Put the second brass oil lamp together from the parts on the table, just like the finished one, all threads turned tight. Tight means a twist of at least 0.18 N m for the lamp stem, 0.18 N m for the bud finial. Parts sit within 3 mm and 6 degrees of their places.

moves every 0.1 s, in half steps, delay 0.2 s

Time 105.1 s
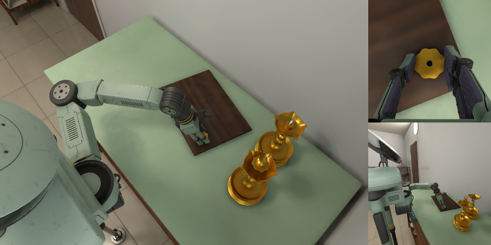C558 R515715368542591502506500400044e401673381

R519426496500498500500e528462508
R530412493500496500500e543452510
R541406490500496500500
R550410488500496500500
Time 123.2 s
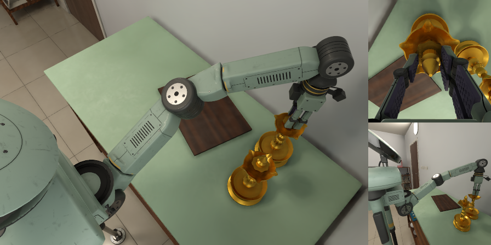C558 R581662354500600500484500401035e498637353

R500500500500384500500
R500500500500384500500
R500500500500382500500
R500500500500382500500
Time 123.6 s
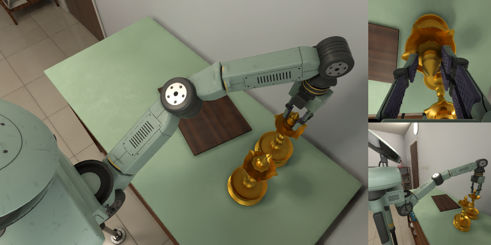C558 R581662354500600500561500421035e497636352

R500500500500384500500
R500498500500382500500
R500500500500382500500
R500500500500384500500
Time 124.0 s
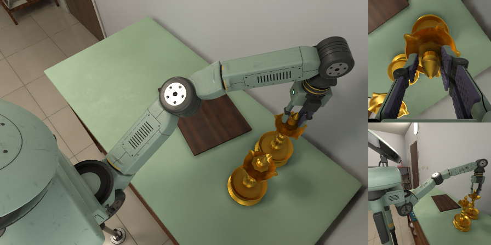C558 R581662354500600500600500503035e497634351

R500500500500382500500
R500498500500390500500
R500500500500432500500
R500500500500472500500
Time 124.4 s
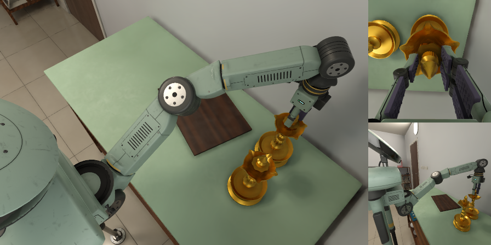C558 R581662354500600500565500576035e496632350

R500500500
R500500500500500500465
hold
hold
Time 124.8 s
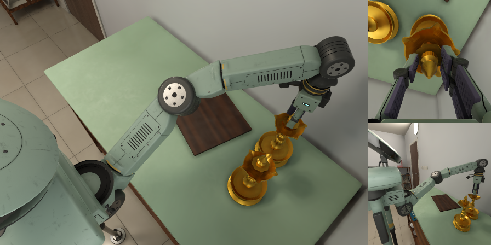C558 R581662354500600500547500588035e496631350

hold
hold
hold
hold
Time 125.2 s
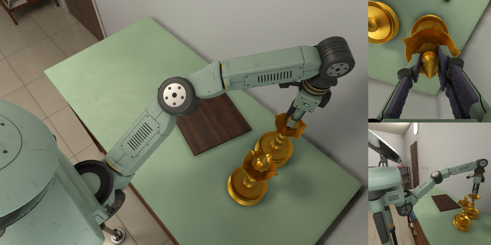C558 R581662354499600500547500588026e496631350

hold
R502500501500508500500
R502500501500546500500
R502500501501588498500
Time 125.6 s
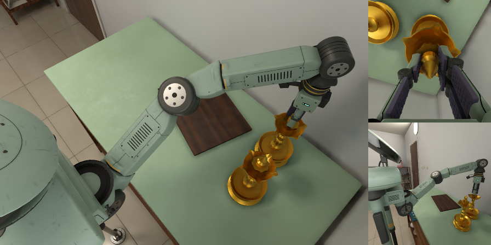C558 R581662354499600500548500588026e496631350

R500500500501610498500
R500500500500616500500
R500500500500616500500
R500500500498616499500
